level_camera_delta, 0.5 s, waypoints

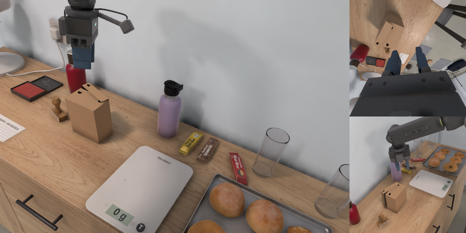R -189 290 570, -4 99 -12, 10 -11 -99, 37. Camera 1340, 6 61 79, 99 -10 0

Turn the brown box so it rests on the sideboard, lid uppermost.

R493577563490578499500
